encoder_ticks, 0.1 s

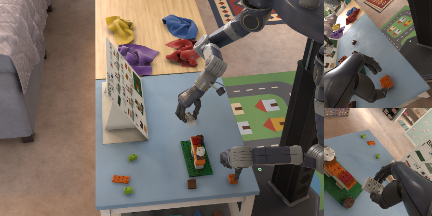R joints 55 42 -97 121 11 -91 61, 419 -127 903, 0 1 -100, 100 -9 -1, 25, tips 15 26 124, 24 66 125, 7 66 125, -10 42 56, -22 42 51. L joints 52 29 -69 88 64 -100 -89, 369 132 812, 0 0 -100, 40 92 0, 43, tips 15 -18 124, 23 -75 125, 7 -76 125, -10 -41 66, -21 -39 60. Torso joints 603. Base. Camera 1122 1008 2138, -34 -66 -66, -89 46 -1
2676,2522,941,3421,2170,1017,2744,25,15,26,124,24,66,125,7,66,125,-10,42,56,-22,42,51,2644,2374,1260,3052,2778,914,1032,43,15,-18,124,23,-75,125,7,-76,125,-10,-41,66,-21,-39,60,603,0,0,2048

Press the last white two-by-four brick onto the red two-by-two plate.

2455,2468,1056,3340,2080,906,2846,10,19,61,109,22,49,119,6,48,117,-11,42,57,-21,42,51,2646,2372,1258,3050,2776,916,1028,43,15,-18,124,23,-75,125,7,-76,125,-10,-41,66,-21,-39,59,605,0,0,2048
